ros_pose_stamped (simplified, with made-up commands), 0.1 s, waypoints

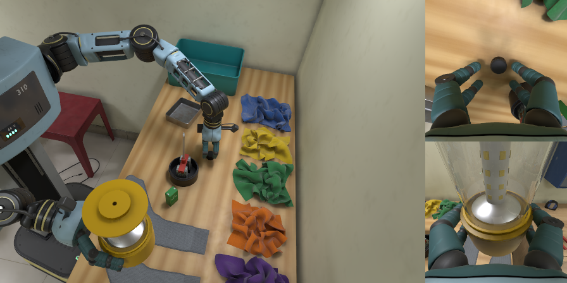R 584 -180 276, 93 25 -26, 26 -96 -1, 97, tips 19 -56 131, 19 58 131, -19 57 132, -19 -56 131. L 592 288 42, -1 0 -100, 41 -91 0, 49, tips 19 32 131, 19 -33 131, -19 -33 131, -19 33 131. Base. Camera 796 -346 847, -19 63 -75, 92 38 8
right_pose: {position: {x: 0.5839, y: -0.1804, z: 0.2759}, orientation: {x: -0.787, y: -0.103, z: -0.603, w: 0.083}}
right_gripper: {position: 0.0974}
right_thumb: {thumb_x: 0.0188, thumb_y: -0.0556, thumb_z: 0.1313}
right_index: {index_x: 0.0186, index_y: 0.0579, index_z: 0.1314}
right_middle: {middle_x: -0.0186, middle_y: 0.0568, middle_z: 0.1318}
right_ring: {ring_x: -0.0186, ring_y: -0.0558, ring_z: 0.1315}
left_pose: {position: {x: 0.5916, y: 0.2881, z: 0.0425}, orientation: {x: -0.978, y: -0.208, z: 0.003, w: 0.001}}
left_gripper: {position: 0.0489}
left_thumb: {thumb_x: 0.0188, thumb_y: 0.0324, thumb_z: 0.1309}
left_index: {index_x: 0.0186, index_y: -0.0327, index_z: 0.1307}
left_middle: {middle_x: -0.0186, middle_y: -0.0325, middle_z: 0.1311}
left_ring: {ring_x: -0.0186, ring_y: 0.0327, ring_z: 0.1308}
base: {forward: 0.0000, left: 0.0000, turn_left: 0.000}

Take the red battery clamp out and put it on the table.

right_pose: {position: {x: 0.5824, y: -0.1802, z: 0.2768}, orientation: {x: -0.787, y: -0.108, z: -0.601, w: 0.087}}
right_gripper: {position: 0.0834}
right_thumb: {thumb_x: 0.0190, thumb_y: -0.0207, thumb_z: 0.1313}
right_index: {index_x: 0.0176, index_y: 0.0109, index_z: 0.1294}
right_middle: {middle_x: -0.0196, middle_y: 0.0128, middle_z: 0.1297}
right_ring: {ring_x: -0.0196, ring_y: -0.0137, ring_z: 0.1295}
left_pose: {position: {x: 0.5258, y: 0.3020, z: 0.0819}, orientation: {x: -0.981, y: 0.191, z: 0.041, w: 0.011}}
left_gripper: {position: 0.0490}
left_thumb: {thumb_x: 0.0188, thumb_y: 0.0323, thumb_z: 0.1308}
left_index: {index_x: 0.0186, index_y: -0.0329, index_z: 0.1307}
left_middle: {middle_x: -0.0186, middle_y: -0.0330, middle_z: 0.1311}
left_ring: {ring_x: -0.0186, ring_y: 0.0329, ring_z: 0.1308}
base: {forward: 0.0001, left: 0.0000, turn_left: 0.000}
